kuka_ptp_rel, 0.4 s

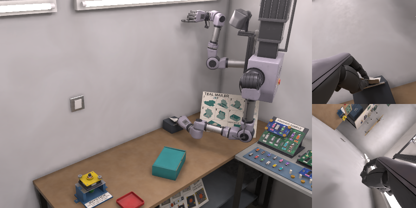R joints 80 -10 108 37 -96 -91, 587 -81 823, 98 17 7, -16 99 -5, 0, tips 32 78 95, 26 110 121, 5 40 64, -11 38 59, -27 36 54. L joints -7 -5 100 84 -32 -70, 514 64 98, 60 -58 -55, -63 9 -77, 0, tips 14 -42 123, 21 -50 125, 5 -44 66, -12 -41 58, -27 -38 53. Torso joints 602. Base. Camera -215 1938 1119, 41 -82 -40, -89 -45 2

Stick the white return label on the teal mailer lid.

L: PTP_REL {A1 -3.70, A2 -0.43, A3 7.61, A4 -6.41, A5 -1.04, A6 7.16}
L: SET_thumb({thumb_x 0.1, thumb_y 1.9, thumb_z 0.9})
L: SET_index({index_x 0.5, index_y -3.3, index_z 1.8})
L: SET_middle({middle_x 0.0, middle_y -0.5, middle_z 1.3})
L: SET_little({little_x -0.3, little_y -1.0, little_z 0.3})
